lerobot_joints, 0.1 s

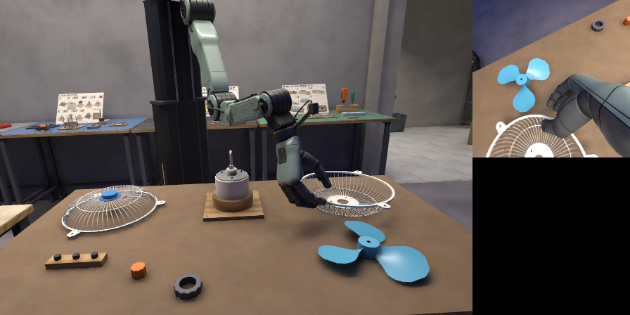R joints 17 24 79 7 -80 85, 727 -118 89, 44 59 -68, 10 -78 -62, 32, tips 20 30 149, 27 82 150, 5 82 150, -16 82 145. Torso joints 766. Base. Camera 1068 -725 390, -71 64 -29, 68 73 -4
{"j1.pos": 16.5, "j2.pos": 24.0, "j3.pos": 78.9, "j4.pos": 6.8, "j5.pos": -79.9, "j6.pos": 85.3, "grip.pos": 28, "thumb_x.pos": 19.5, "thumb_y.pos": 30.5, "thumb_z.pos": 148.9, "index_x.pos": 27.1, "index_y.pos": 81.5, "index_z.pos": 150.3, "middle_x.pos": 5.3, "middle_y.pos": 82.1, "middle_z.pos": 150.1, "ring_x.pos": -16.1, "ring_y.pos": 82.4, "ring_z.pos": 145.4, "t1.pos": 765.8, "forward.pos": 0.0, "left.pos": 0.0, "turn_left.pos": 0.0}

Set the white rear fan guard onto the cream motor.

{"j1.pos": 15.9, "j2.pos": 23.7, "j3.pos": 77.4, "j4.pos": 6.9, "j5.pos": -78.3, "j6.pos": 85.0, "grip.pos": 28, "thumb_x.pos": 19.0, "thumb_y.pos": 30.2, "thumb_z.pos": 148.8, "index_x.pos": 27.1, "index_y.pos": 81.3, "index_z.pos": 150.5, "middle_x.pos": 5.3, "middle_y.pos": 82.0, "middle_z.pos": 150.2, "ring_x.pos": -16.1, "ring_y.pos": 82.4, "ring_z.pos": 145.5, "t1.pos": 765.8, "forward.pos": 0.2, "left.pos": 0.0, "turn_left.pos": 0.0}
